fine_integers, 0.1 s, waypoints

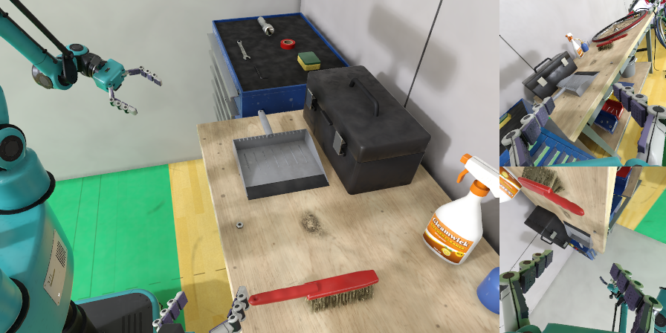R 489 -310 167, 46 81 -37, -87 33 -38, 108. L 402 326 187, 74 -62 -26, -67 -68 -29, 109. Camera 483 -621 758, 17 71 -68, 97 -23 0
48871,-31044,16666,-13179,14636,4163,10803,40215,32623,18735,20425,-11176,17470,10941

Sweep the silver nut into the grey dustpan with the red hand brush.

50924,-30490,16632,-15565,13210,587,10347,46181,32348,18107,20405,-12697,15903,10121
